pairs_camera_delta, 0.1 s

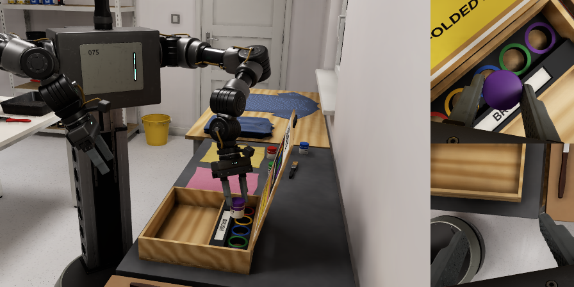R -283 48 1083, 45 82 36, 11 35 -93, 80. L 63 164 1204, 17 99 -4, -90 14 -42, 41. Base. Camera 693, 2 -94 -34

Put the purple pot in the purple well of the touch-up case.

R: position x=+0 y=+0 z=+0 rotation rx=+0.0 ry=+0.0 rz=+0.0 | L: position x=-13 y=+18 z=-48 rotation rx=-0.4 ry=+0.9 rz=+0.3 grip=-5 | base forward=+0 left=+0 turn_left=+0.0
